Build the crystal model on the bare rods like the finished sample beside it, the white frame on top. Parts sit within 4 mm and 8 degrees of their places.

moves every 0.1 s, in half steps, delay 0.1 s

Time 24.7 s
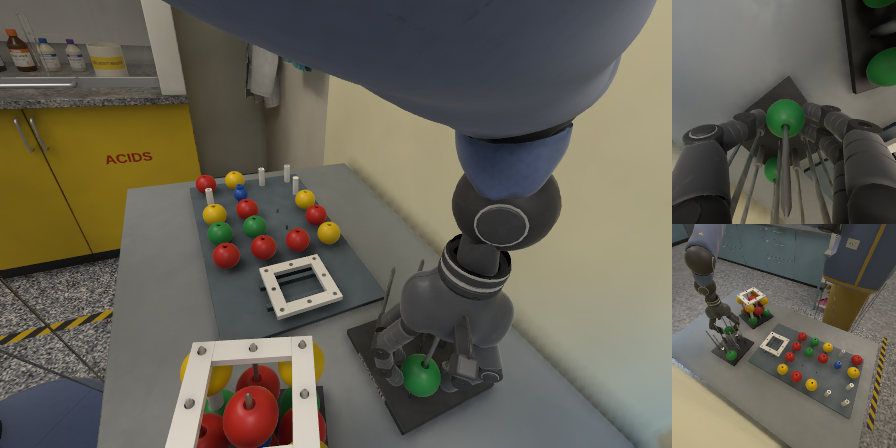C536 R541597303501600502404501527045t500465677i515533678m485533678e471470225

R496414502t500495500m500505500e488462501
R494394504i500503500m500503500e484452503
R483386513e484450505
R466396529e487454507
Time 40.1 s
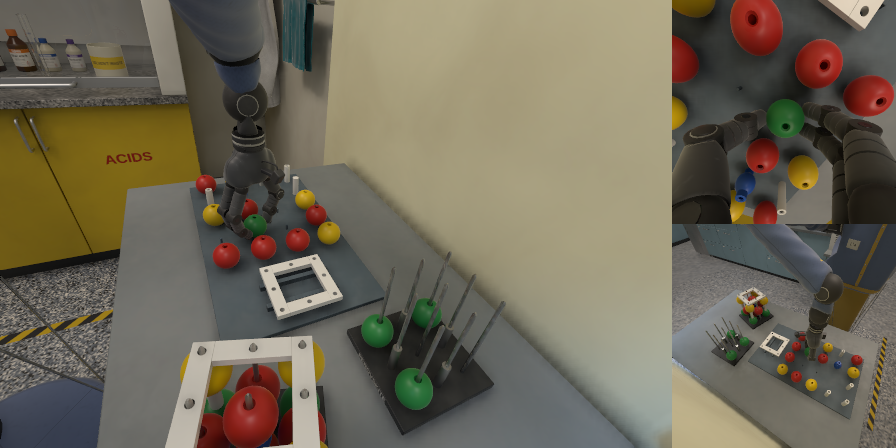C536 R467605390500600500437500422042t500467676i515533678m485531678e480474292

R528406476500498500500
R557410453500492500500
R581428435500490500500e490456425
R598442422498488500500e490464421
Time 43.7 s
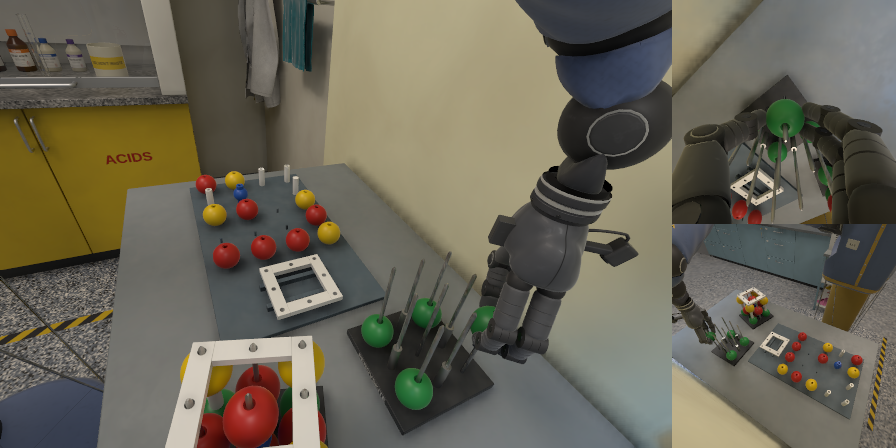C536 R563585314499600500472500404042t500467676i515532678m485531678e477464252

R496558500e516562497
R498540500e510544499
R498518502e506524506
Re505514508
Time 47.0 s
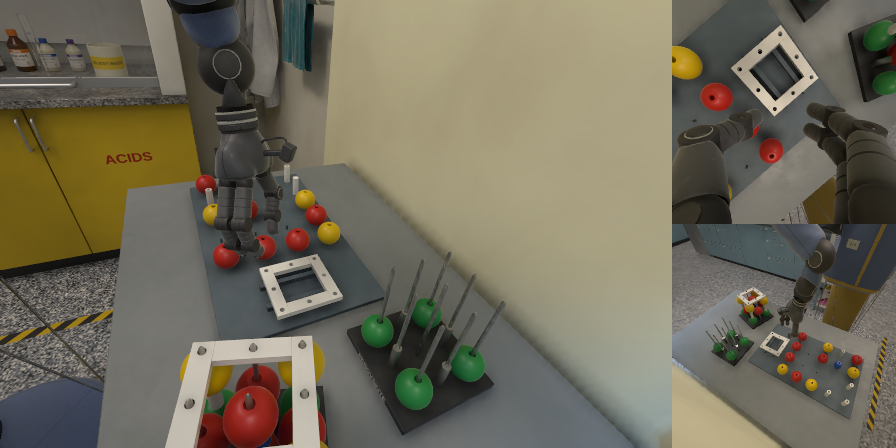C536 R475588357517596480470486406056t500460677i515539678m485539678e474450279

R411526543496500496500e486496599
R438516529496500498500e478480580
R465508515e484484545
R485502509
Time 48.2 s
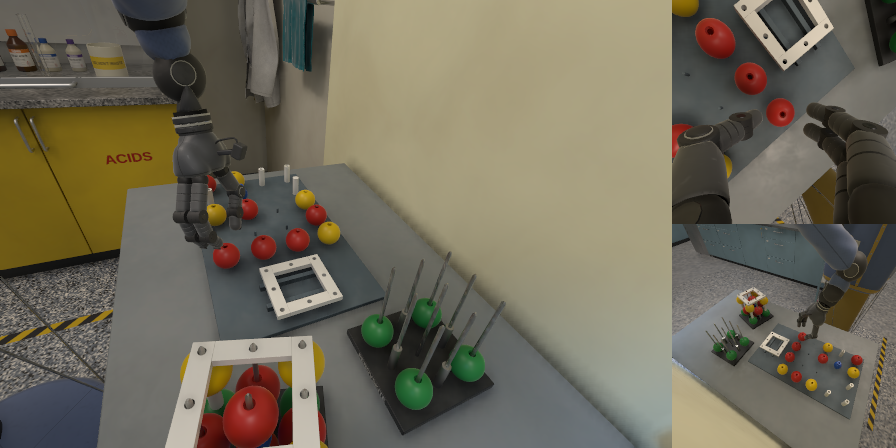C536 R457593366519595476470483406056t500460677i515539678m485539678e469448303

R498514500500502500500
R500532498
R500546498
R498548500
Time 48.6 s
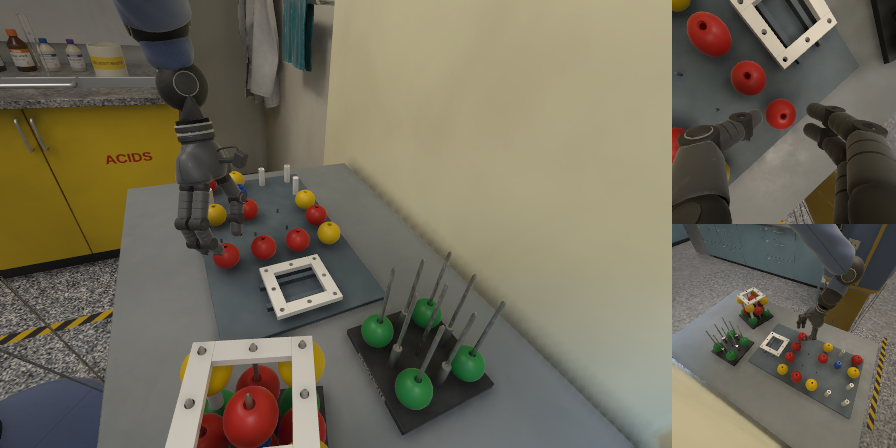C536 R458598365519595476469483407056t500460677i515539678m485539678e471451304

R496542502500500498500
R496528502
R496514500
R498502500
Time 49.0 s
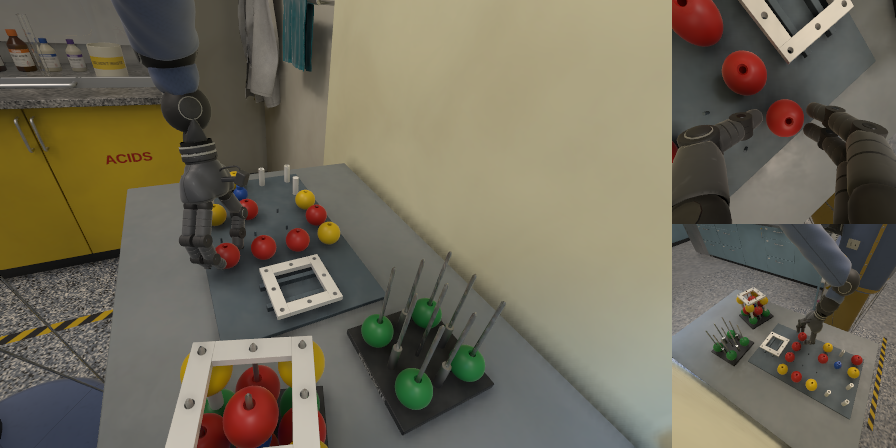C536 R458606365520595476468483407056t500460677i515539678m485539678e473457307

hold
hold
Rt500504500i500496500m500495500
Rt500512500i500488500m500487500
Rt500512500i500488500
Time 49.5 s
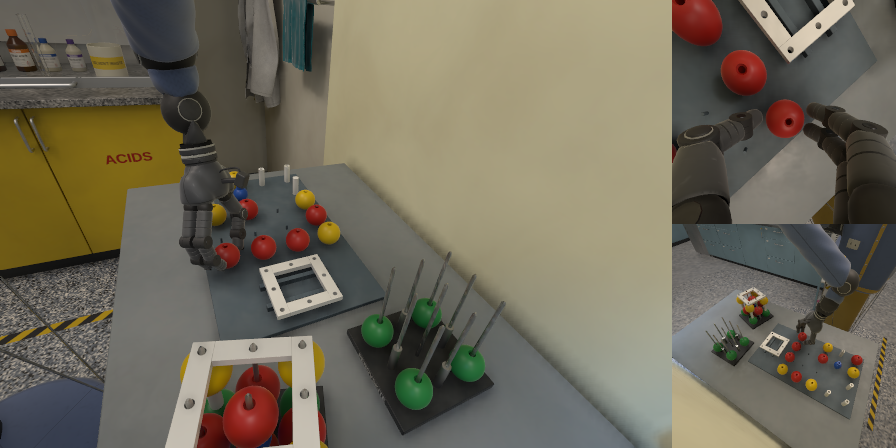C536 R458606365520595476469483407055t500461677i515538678m485538678e473458307

Rt500501500i500499500m500499500
Rt500503498i500500499m500497498
Rt500507497i500497498m500494497
R498494500t500509497i500495498
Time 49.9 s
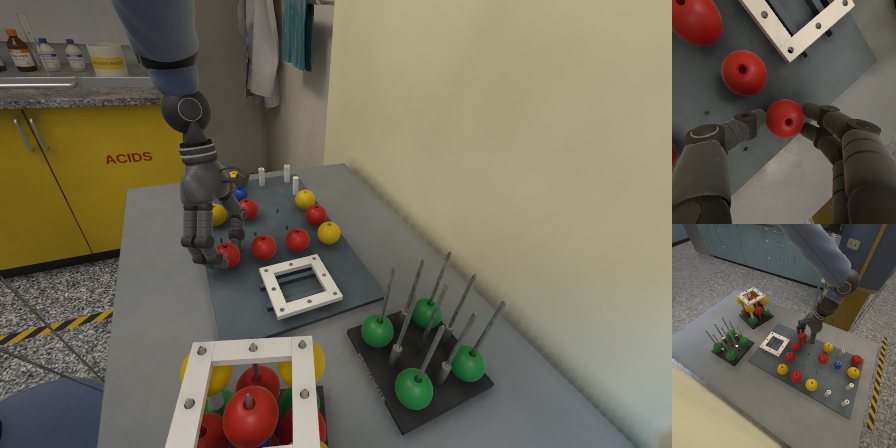C536 R458606365520595476469483407044t500466677i515532678m485533679e473458307

R498478500m500493498
R498458500t500509498i500494499m500491498e491470487
R508430495e486450471
R521410488500498500500e484438451
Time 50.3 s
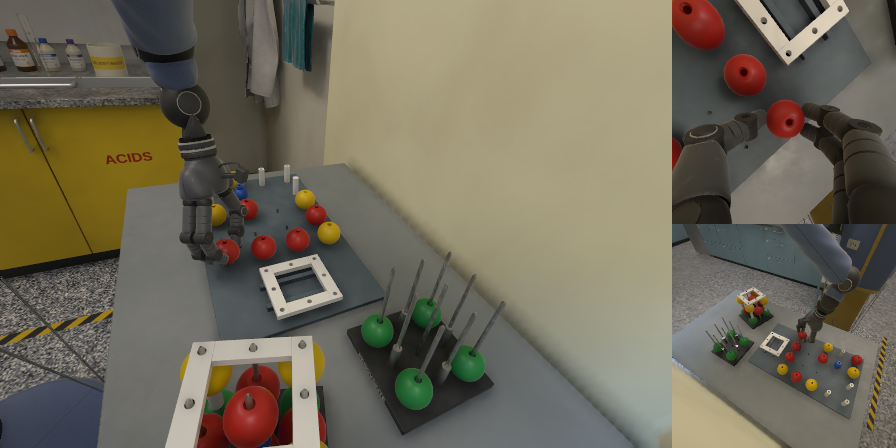C536 R458602365520595476469483407042t500467676i515531677m485532678e472455306

R552408474e488442429
R581420459500496500500e491454414
R600434450498494502500e495466408
R604440446498494500500e493472412
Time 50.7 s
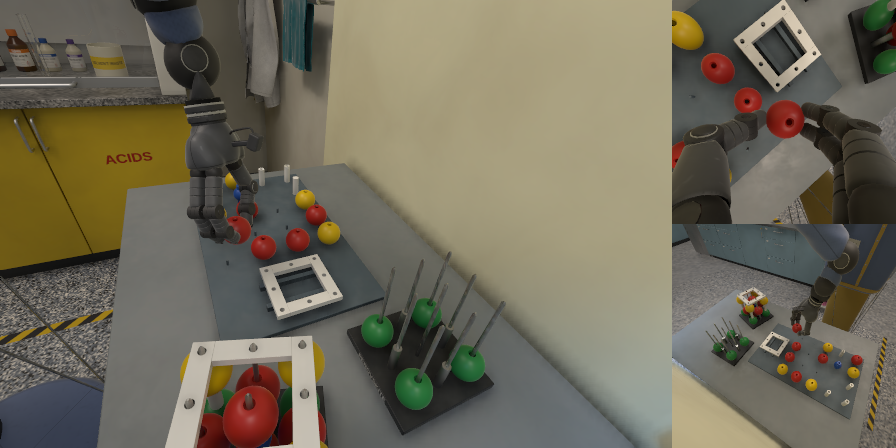C536 R468585360520595477470484406042t500467676i515531678m485532678e469442292

R604442446500496500500e492478418
R604442448500494498500
R604444448500494498500
R604444448500494498500
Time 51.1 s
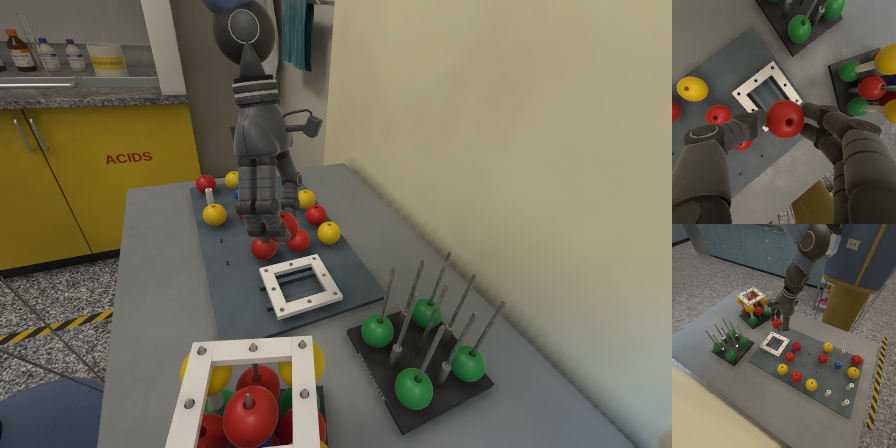C536 R491573348520595478475483405042t500467676i515531678m485532678e467437274

R606450446500494498500e492490450
R608456445498494498500
R610464445498494498500
R612476443500494498500
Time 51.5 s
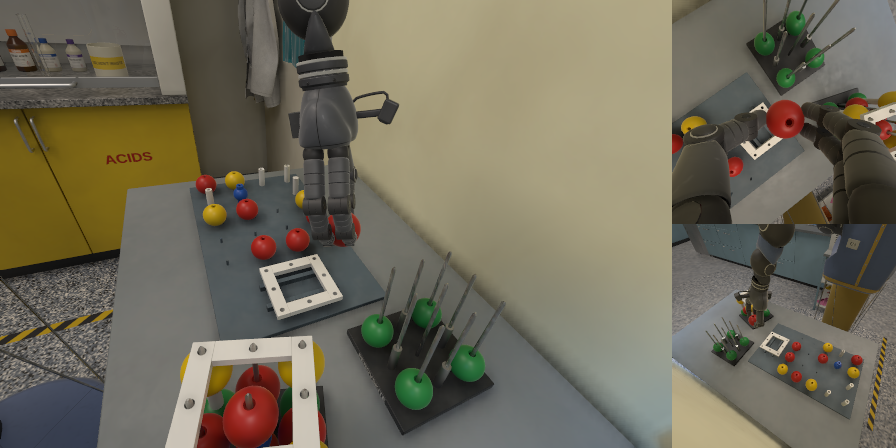C536 R514563336521595478479483404042t500467676i515531678m485532678e465434262

R610486443500494498500
R602494448500494498500e509520487
R579500460e508516497
R552500476500498496500
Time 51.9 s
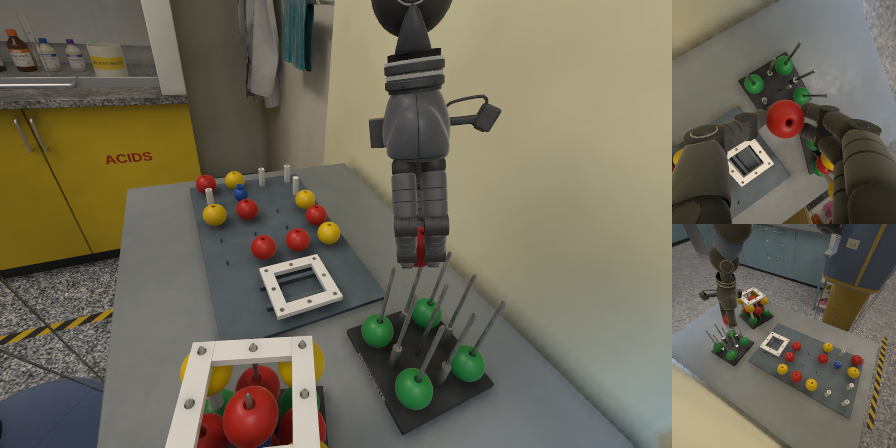C536 R538560324521596480483483403042t500467676i515531678m485532678e465437256

R525498488
R510496495
R502498500
hold
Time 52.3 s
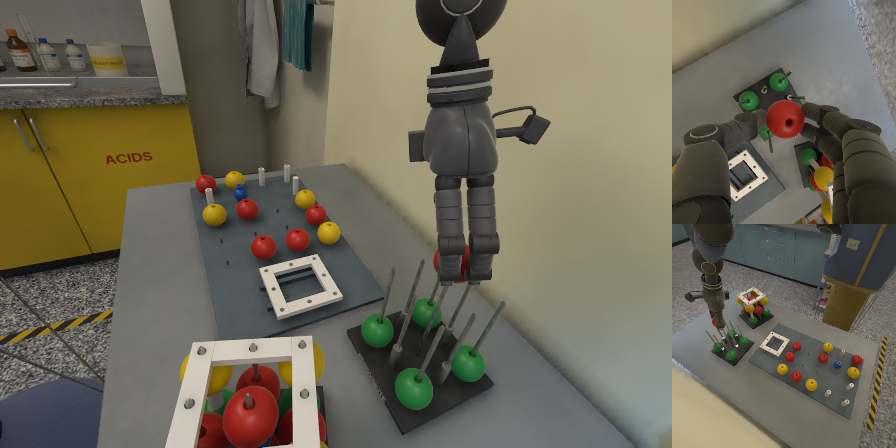C536 R546561320522595480483483403042t500467676i515531678m485532678e466438256

hold
hold
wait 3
R496494500
hold
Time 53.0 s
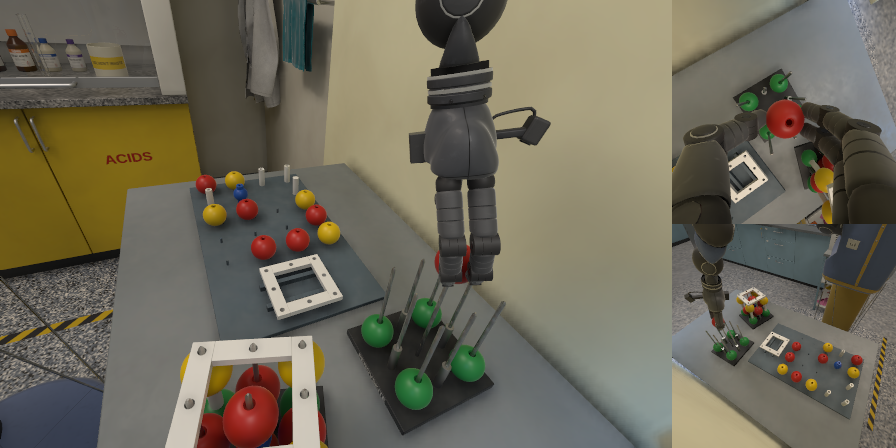C536 R546561320523595480483483403042t500467676i515531678m485532678e466438256

hold
R496496502
hold
R496498502
R496508500
R496518500500502500500
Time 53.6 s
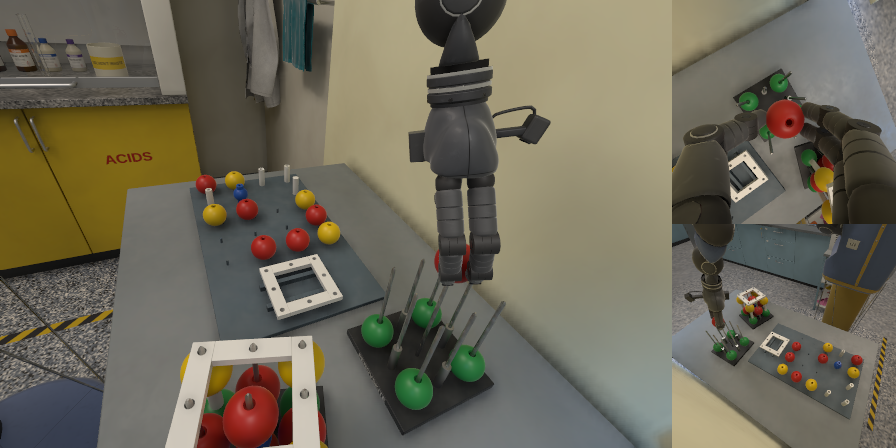C536 R546561320523595480483483403042t500467676i515531678m485532678e466438256

R498526500
R498530502
R496544502
R496556502e526552500
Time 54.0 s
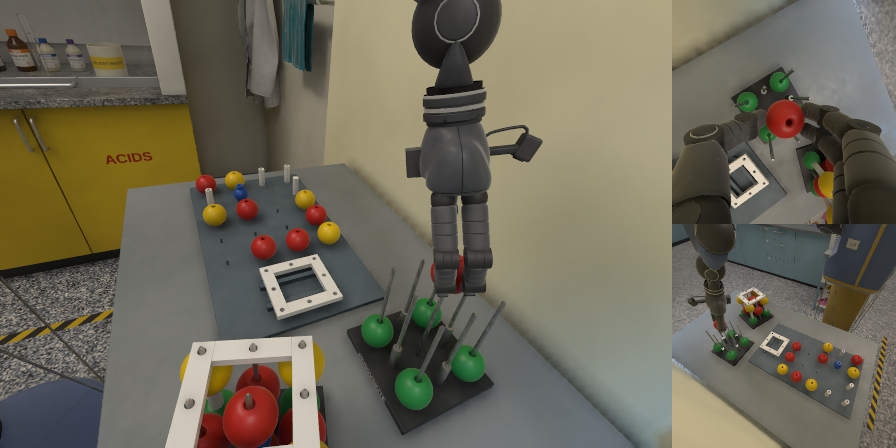C536 R546566320522595479483483403042t500467676i515531678m485532678e468441256

R496564502e531570492
R498566500
R498556500
R496540502
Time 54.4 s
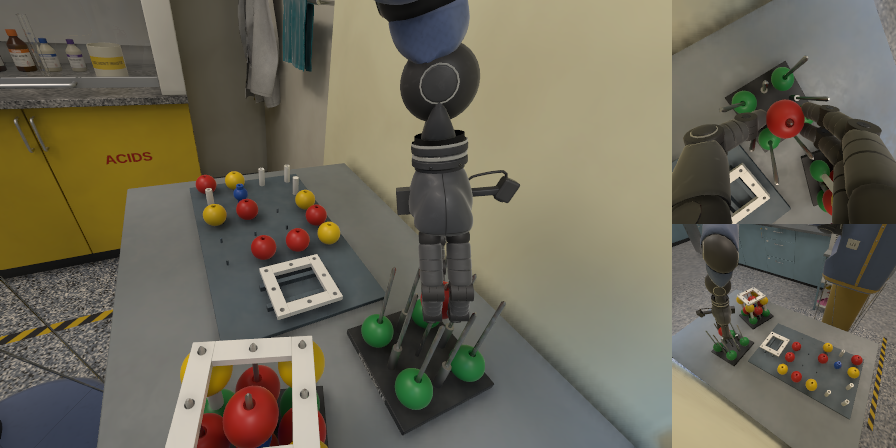C536 R546580320522595479482483403042t500467676i515531678m485532678e473452255

R494520502
hold
hold
hold
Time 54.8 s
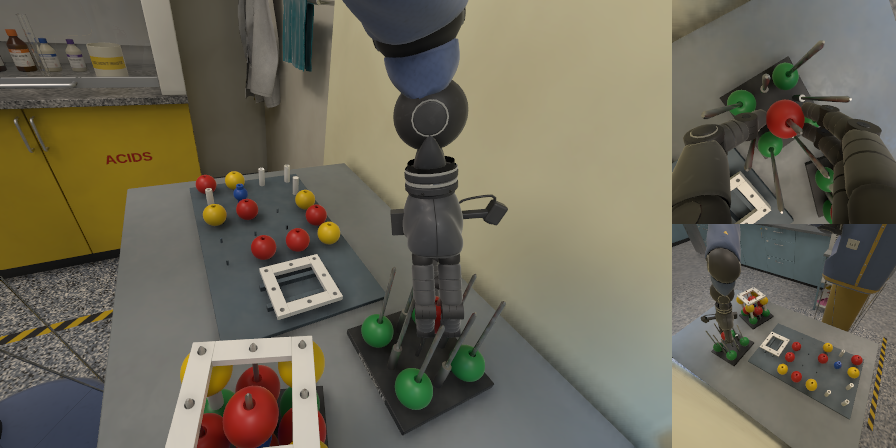C536 R546586320522595479482483403042t500467676i515531678m485532678e474455255

Rt500505499i500497499m500496499
R498494502t500501500i500499500m500499500
Rt500498500i500502500m500502500
R496492500t500498500i500502500m500502500
R496492500
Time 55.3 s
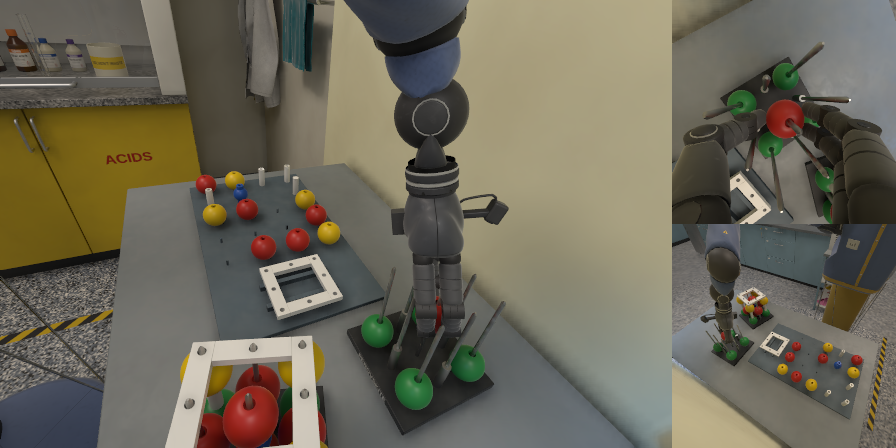C536 R546586320522595480483483403044t500466676i515532678m485533678e474455255

R498488500i500501500
R498470502t500499500i500501500
R496446502i500501500
R494416504i500501500
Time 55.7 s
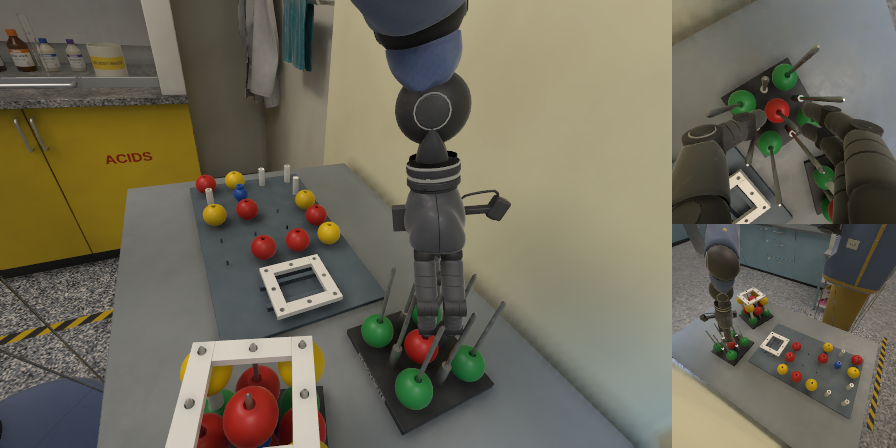C536 R546583320522595480483483403047t500465676i515533678m485535678e473454255

R489400511i500501500e480454504
R467418545502502502500e486460525
R444452581502502504500e496478546
R432490602502502506500e507500560
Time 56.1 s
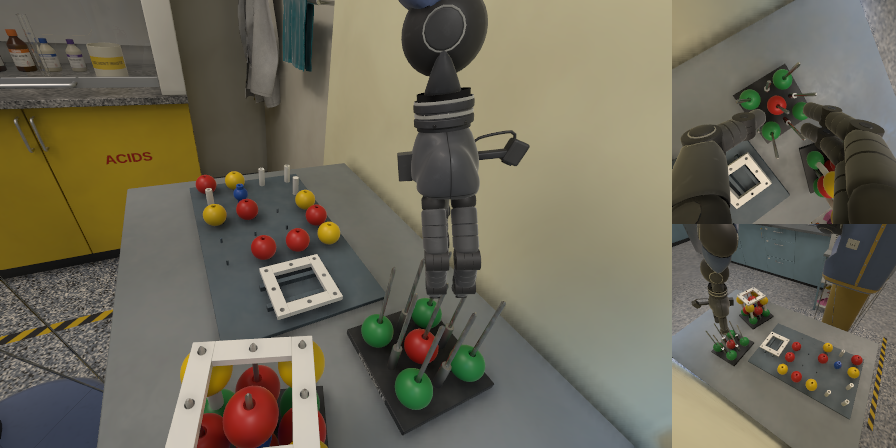C536 R543566324522596481482484403048t500464676i515534678m485535678e469444255

R428514608504502506500e513512563
R428522608506502506500e513516563
R426520608506502506500
R424522606506502506500
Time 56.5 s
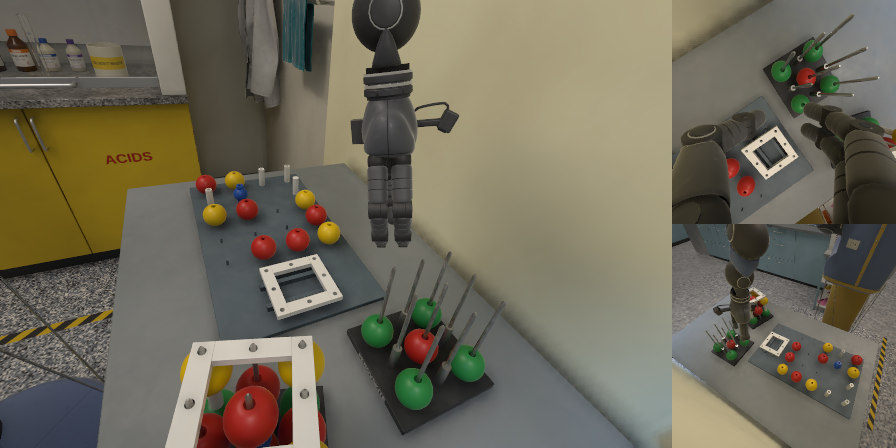C536 R529567346519597483481487403048t500464676i515535678m485535678e470444268

R424522606506502506500
R424522608506502506500e508524574
R426522608507502508500e506524578
R426520608507504508500e504526576
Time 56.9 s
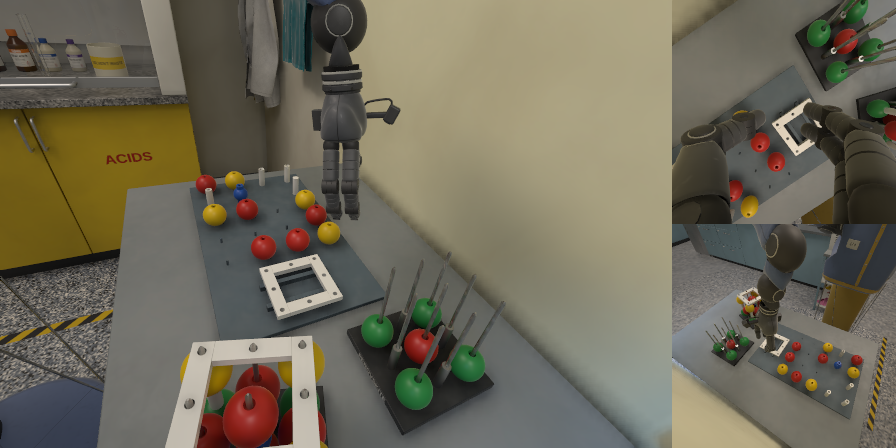C536 R513573369515598487480490403048t500464676i515535678m485535678e472448283

R426522608506504506500e504532578
R426522608506502506500e500530578
R424522608506502506500
R426522606506502506500
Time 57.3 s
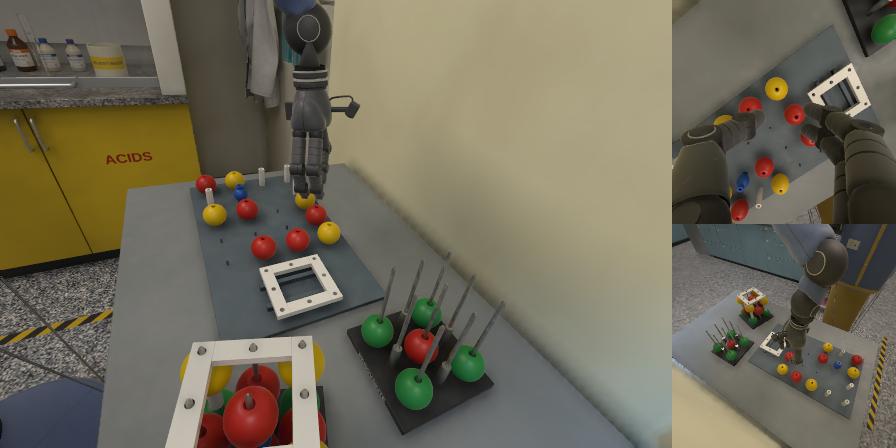C536 R498578392510599490478493403048t500464676i515535678m485535678e472452300

R426522606506502506500
R426522606506502506500
R424522608506502506500e483532584
R424524608506502506500
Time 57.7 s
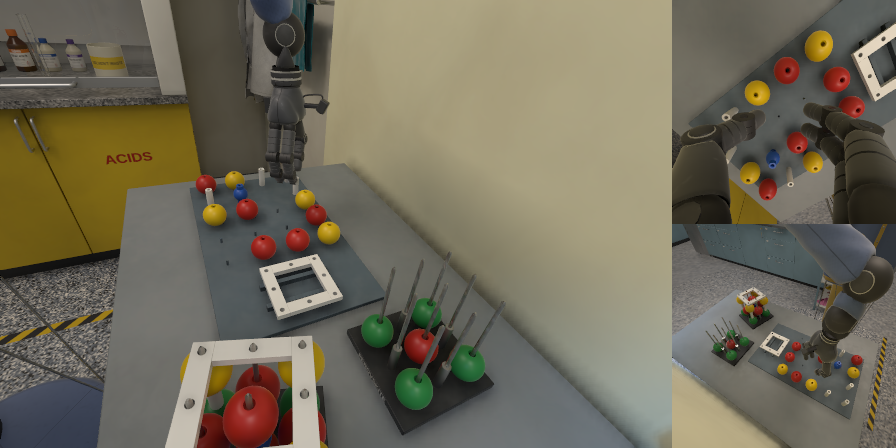C536 R483583414506600494477495403048t500464676i515535678m485535678e470459317

R426520606506502506500
R428520604506502506500
R433520598506502504500
R446516576506502504500
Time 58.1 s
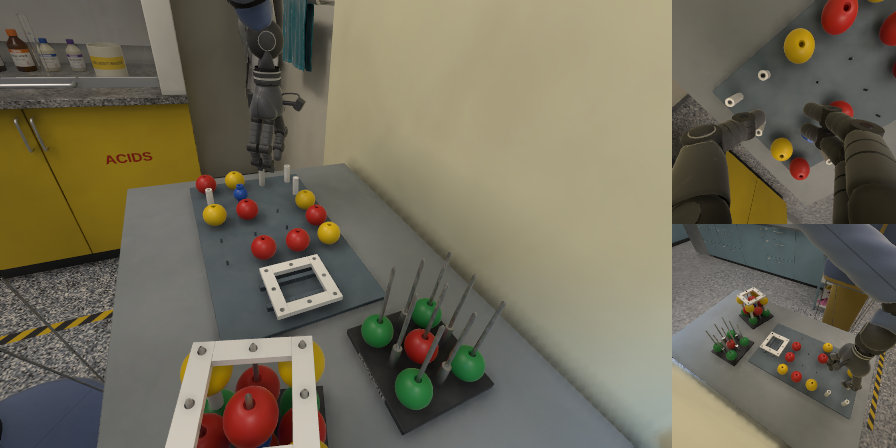C536 R468588437502600497475498403048t500464676i515535678m485535678e465465336

R464510551
R480504526
R489500511
R496498504
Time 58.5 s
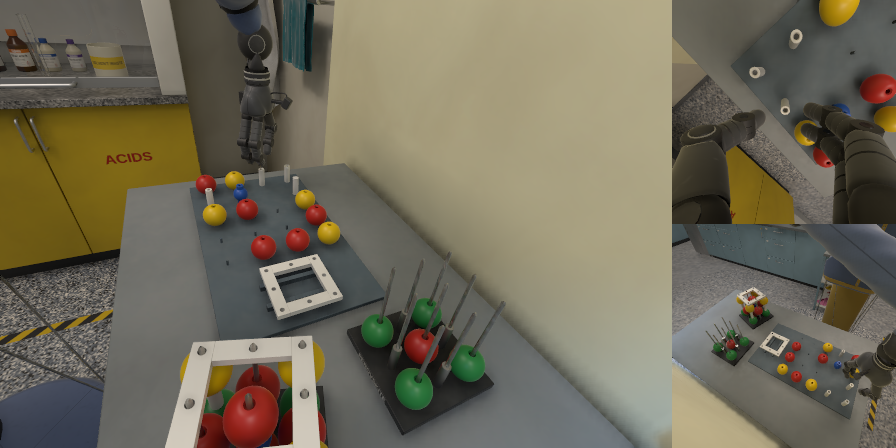C536 R460590449500600499474499403048t500464676i515535678m485535678e461470345

R498498502
hold
hold
hold
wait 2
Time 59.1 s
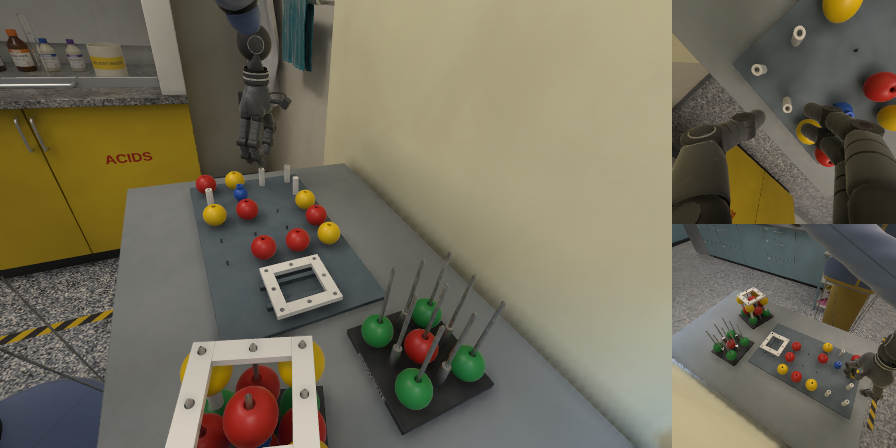C536 R459591450500600500475500403048t500464676i515535678m485535678e461470345

R498498498
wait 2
R498498500
hold
R498500500t500504500i500496500m500496500
R498512500t500512500i500489500m500488500
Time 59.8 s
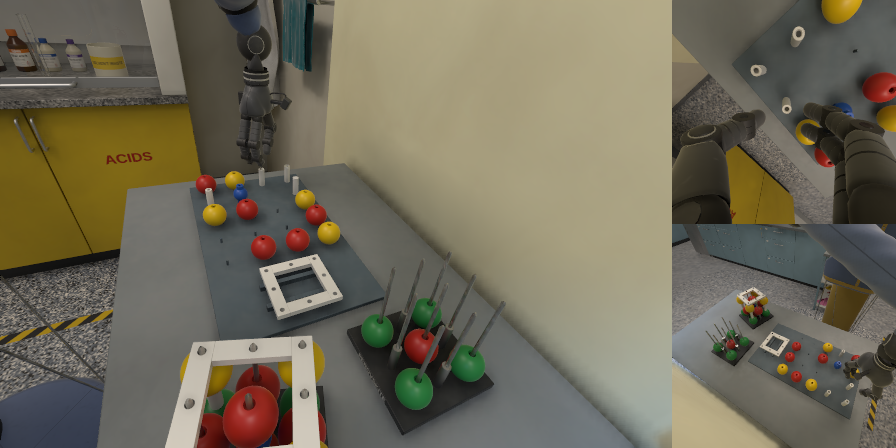C536 R459591449500600500475500403048t500464676i515534678m485535678e461470345

R498526500500502500500i500489500
R498540500t500502500i500498500m500498500
R500546500t500502500i500498500m500498500
R498544500t500502500m500498500
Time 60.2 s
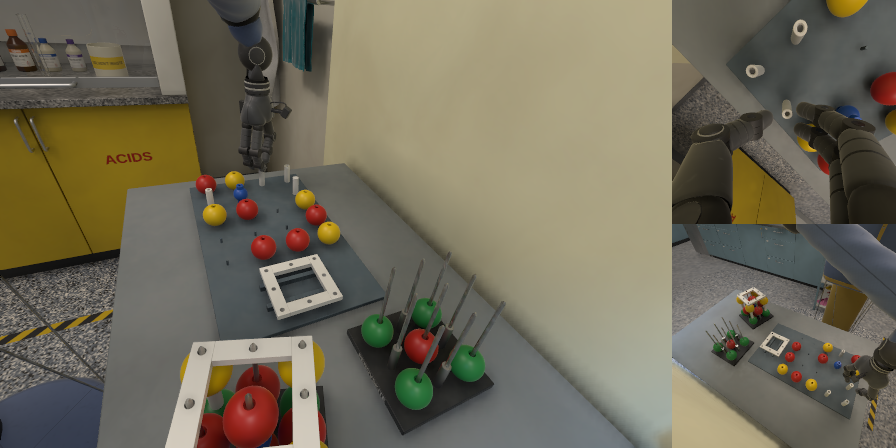C536 R459597449500600500474500404030t500473676i515526678m485526678e462474346

R498536500t500507498i500495499m500494499
R498518500t500501500i500499500m500499500
Rt500504499i500497499m500497499
R496498500t500498501i500499500m500501500
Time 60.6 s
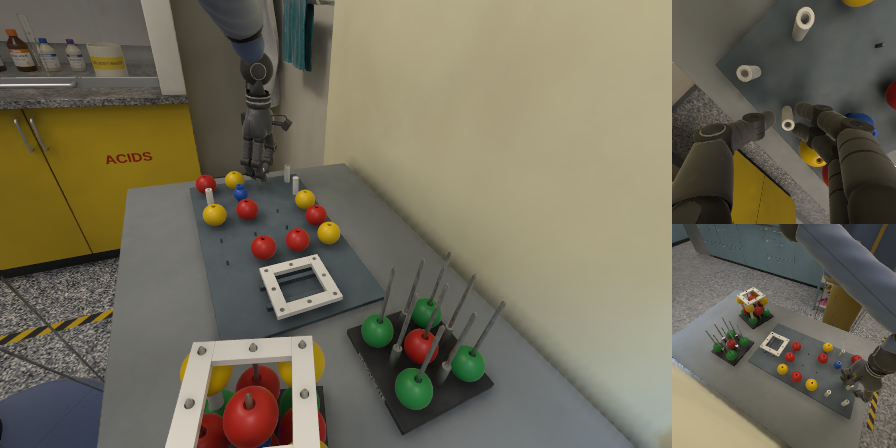C536 R460604449500600500474500404023t500477676i515523677m485522678e462479347

Rt500501500m500498500
Rt500498501i500500501m500501501
hold
Rt500504500i500496500m500496500
R498498500i500495500m500495500
Rt500505500i500495500m500495500
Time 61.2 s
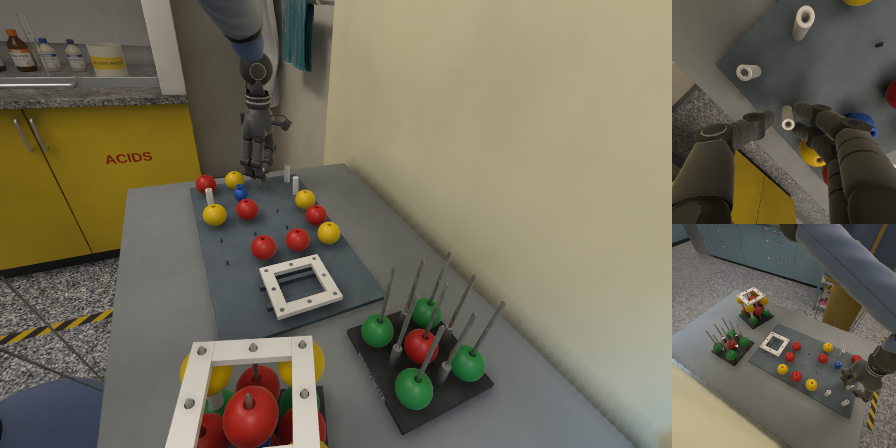C536 R459604449500600500474500404019t500479676i515521678m485520678e462479347

Rt500504500i500496500m500495500
Rt500504500i500495500m500495500
Rt500504500i500495500m500495500
Rt500504500i500495500m500495500
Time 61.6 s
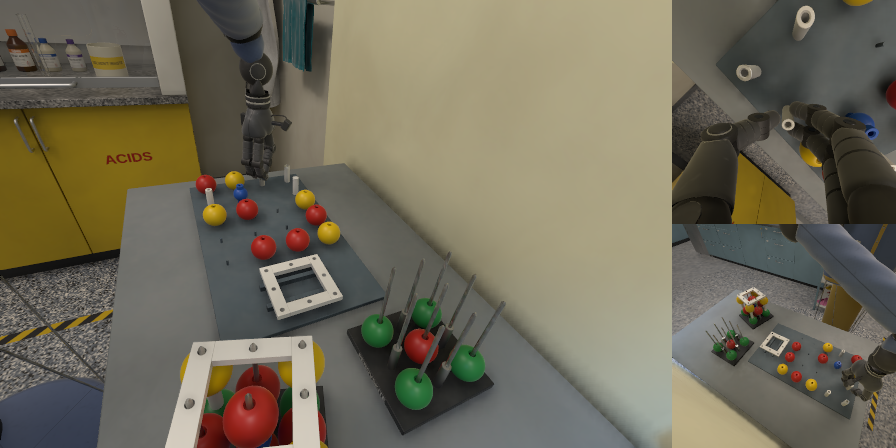C536 R459604449500600500474500404010t500483676i515516678m485515678e462479347

Rt500504500i500495500m500494500
Rt500499500i500495500m500494500
Ri500494500
Rt500503499i500498499m500498499
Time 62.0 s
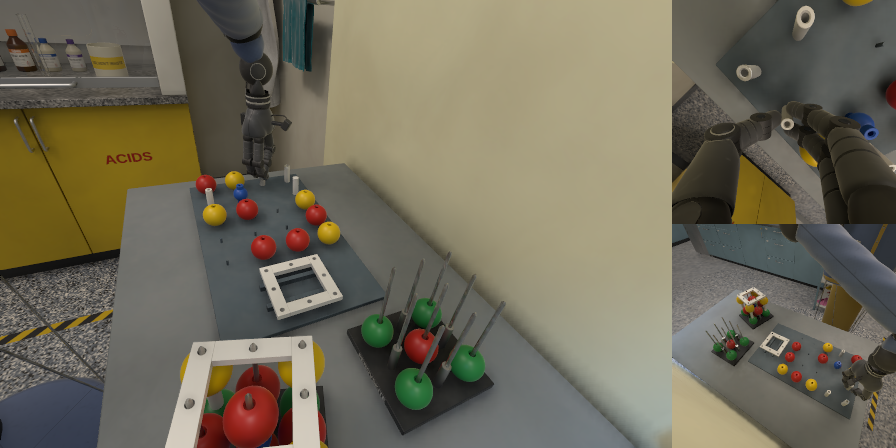C536 R459604449500600500474500404003t500485677i515511679m485509679e462479347

Rt500507498i500497498m500497498
R498488500e496492502
R498470500t500506498m500496498
R502444494
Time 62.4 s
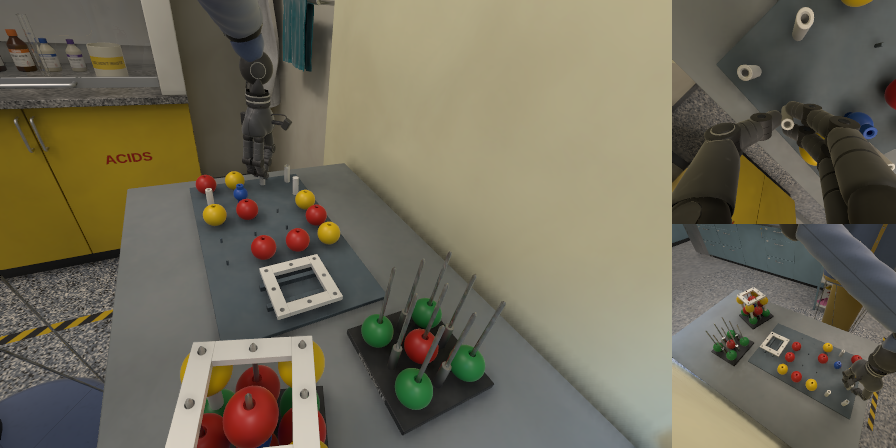C536 R460603449500600500474500404001t500487676i515511678m485509678e462478347

R511420483
R529418462
R551432432
R569452406
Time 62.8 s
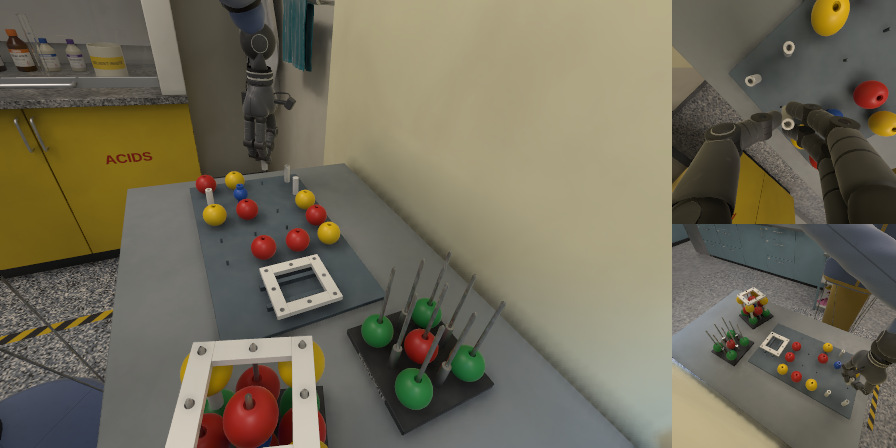C536 R463590446500600500474500404001t500487676i515511678m485508678e463468341

R576462400
R576470398e531476407
R576470400e525476410
R575470402e521480412
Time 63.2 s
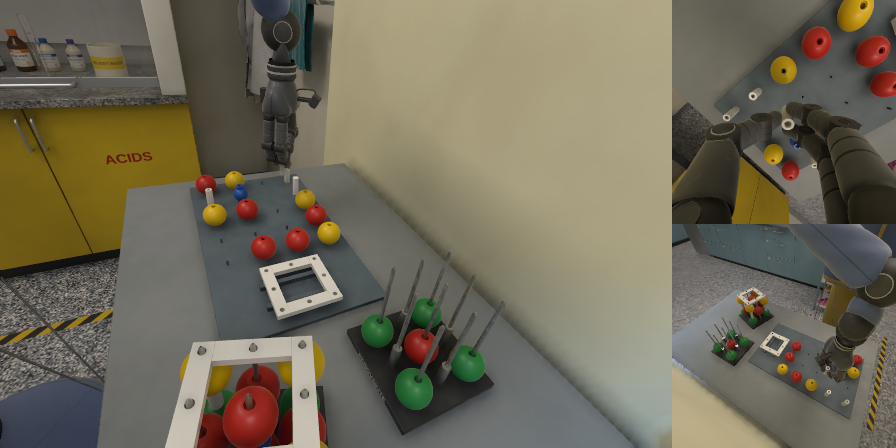C536 R480581423500600501474501404001t500487676i515511678m485508678e470462320

R575470402e517484412
R575470402e513484415
R574472400e510486419
R575470402e508488421
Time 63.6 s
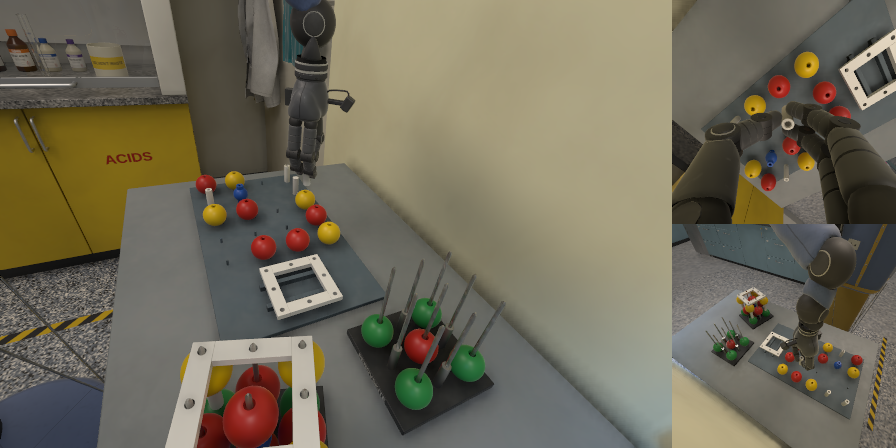C536 R497575401500600501474501404001t500487676i515511678m485508678e474457300

R577470402498502500500e504488425
R577470402e502488428
R574470400e501490432
R574468400e497488434
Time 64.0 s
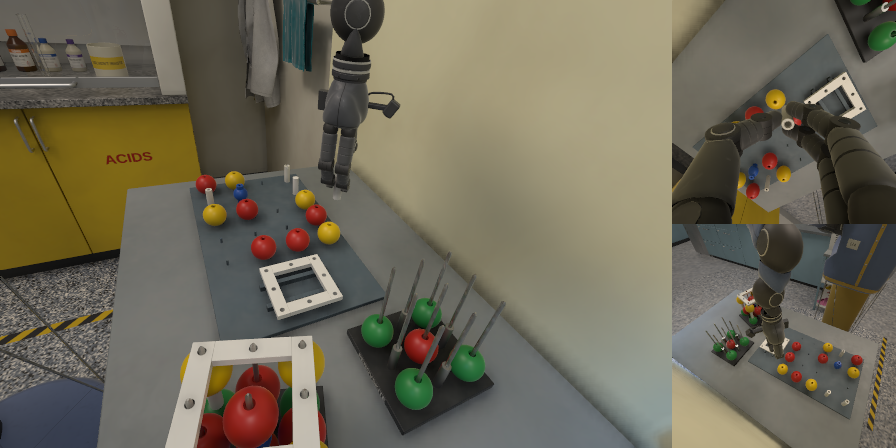C536 R511570383499600501473500404001t500487676i515511678m485508678e475453283

R574470400
R575470402
R575470402
R575472402
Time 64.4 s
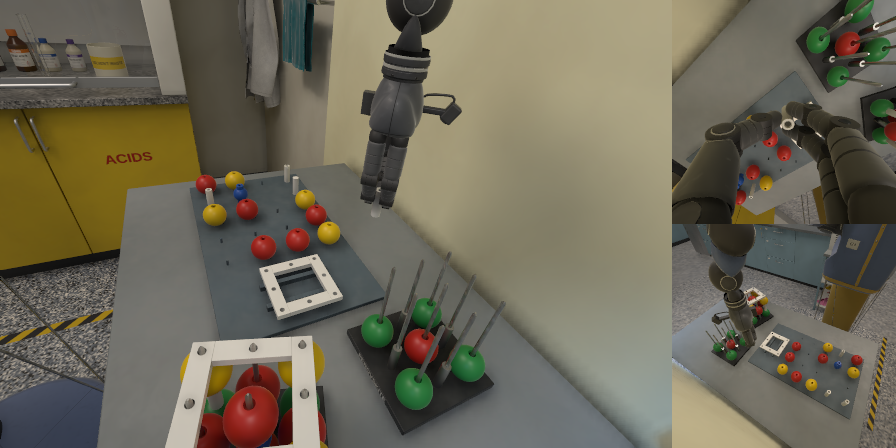C536 R530563359499600500473500404001t500487676i515511678m485508678e474451269

R576474400e495498460
R576478400e495498468
R576482400500502498500e498504472
R573490402e502512480
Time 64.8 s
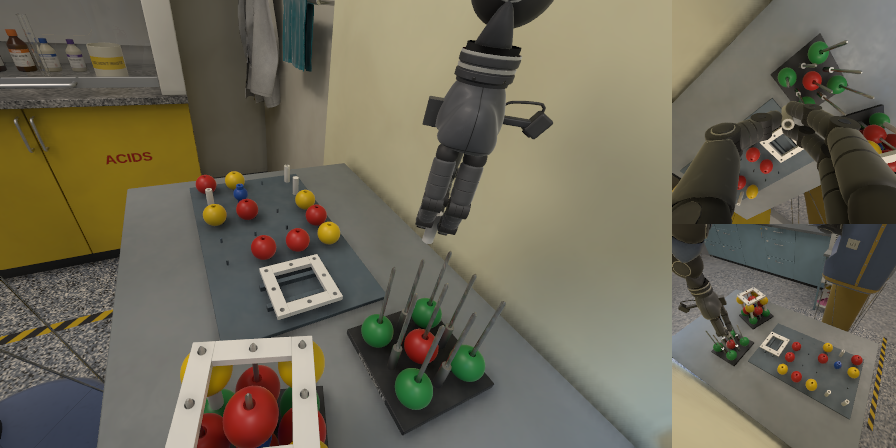C536 R546559337499600500473500404001t500487676i515511678m485508678e472449259

R571496404e505516488
R562498419
R544498442
R525498466
